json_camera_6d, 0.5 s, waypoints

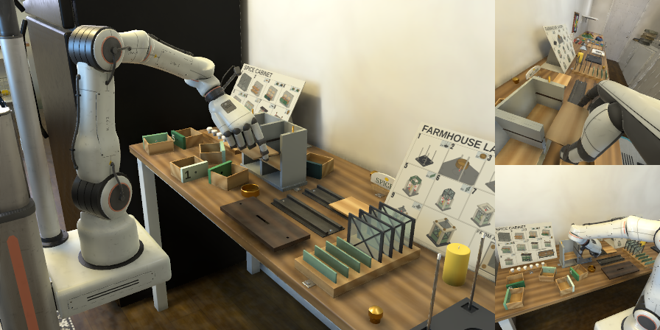R 22 -50 1544, 34 78 53, 48 34 -81, 71, tips 21 4 177, 22 129 178, 9 64 89, -14 61 79, -31 59 72. Base. Camera 694, -2 -92 -39
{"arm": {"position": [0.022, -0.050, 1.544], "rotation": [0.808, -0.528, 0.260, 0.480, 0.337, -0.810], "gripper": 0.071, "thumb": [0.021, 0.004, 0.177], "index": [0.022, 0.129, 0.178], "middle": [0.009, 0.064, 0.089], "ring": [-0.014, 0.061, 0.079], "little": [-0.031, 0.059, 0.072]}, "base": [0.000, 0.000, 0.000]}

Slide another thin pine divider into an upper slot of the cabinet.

{"arm": {"position": [0.025, -0.052, 1.549], "rotation": [0.808, -0.529, 0.260, 0.481, 0.337, -0.810], "gripper": 0.056, "thumb": [0.023, 0.023, 0.177], "index": [0.022, 0.110, 0.178], "middle": [0.009, 0.064, 0.089], "ring": [-0.014, 0.061, 0.079], "little": [-0.031, 0.059, 0.072]}, "base": [0.000, 0.000, 0.000]}
